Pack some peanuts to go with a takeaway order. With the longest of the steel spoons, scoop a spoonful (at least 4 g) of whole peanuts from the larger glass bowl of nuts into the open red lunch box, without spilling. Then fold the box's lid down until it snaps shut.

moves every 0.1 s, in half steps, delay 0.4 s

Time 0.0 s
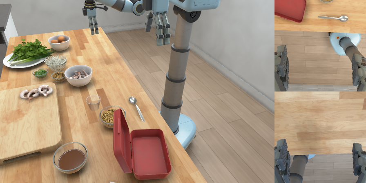C538 R433630566501600500462501592104e502599595 L520579423500600500462500593104e583475434

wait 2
L502500498500502500500
L505502493500504502500
L508502487502506504500
R502498500 L510504481502510504500
L513508477502512504500
L515512474501514506500
L515516472501518506500
L520520468499520508500
L520526466499520508500
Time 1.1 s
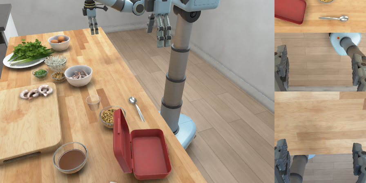C538 R433630566501600500462501592104e502598595 L522580420498600501468498595104e589480430

L522532466499522508500
L522540468499524510500
L522548470499524510500
L521554474499524510500
L519560478497526510500
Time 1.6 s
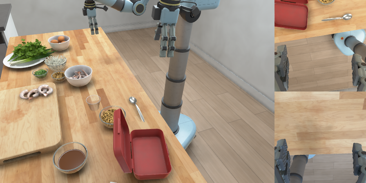C538 R433630566501600500462501592104e502598595 L526586412491600503485495599104e603495422

L514568486497526510500
L509574493497526510500e531620508
L506578501495526509500e525634513
L499580510495526509500e515636522
L494582513495526507500e504630533
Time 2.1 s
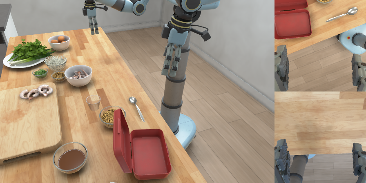C538 R433630566501600500462501592104e502598595 L531598405483598505507496600104e615518419

L488584517493528507500
L482582516489530505500
L478580514488532503500
L475578511486534500500
L475576511484538498500
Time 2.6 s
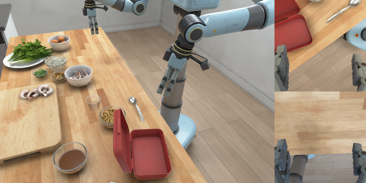C538 R433630566501600500462501592104e502598595 L532622406476597508534501594104e620559426

L472572515485538494500
L471566521485538492500
L471560527487538492500
L470552531489536491500
L470544533491534491500
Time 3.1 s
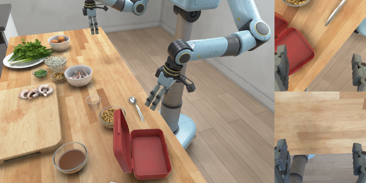C538 R433630566501600500462501592104e502598595 L525643409477597505562510578104e609586441

L474536533495530491500
L476530531497526492500
L479522528497522494500
L485516524497516496500
L490510517498510498500
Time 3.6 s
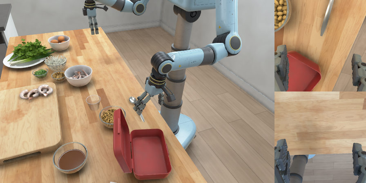C538 R433630566501600500462500592104e502598595 L517658417486599502585511551104e594599453

L495504509500506498500
hold
hold
hold
hold
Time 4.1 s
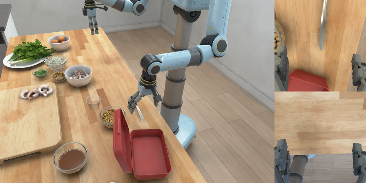C538 R433630566501600500462501592104e502598595 L513663423492600502593507537104e587602459

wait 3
L500502504500500500492
L499506510500500500475
L496512516
L494516517500500502468
L494518519
